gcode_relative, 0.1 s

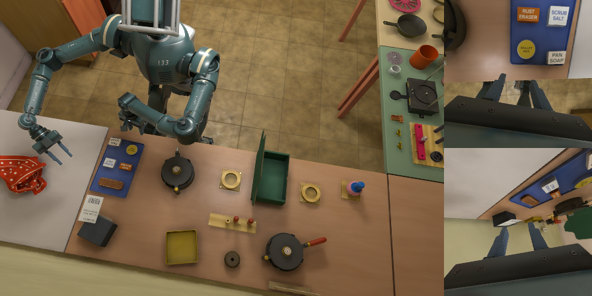R 603 -211 145, 28 78 -57, -94 34 0, 42. L 343 -11 122, 14 0 -99, 0 -100 0, 50. Base. Camera 731 569 1335, -36 -13 -92, -41 91 3

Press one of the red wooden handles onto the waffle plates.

M100 (base) 0.8 3.1 0.6
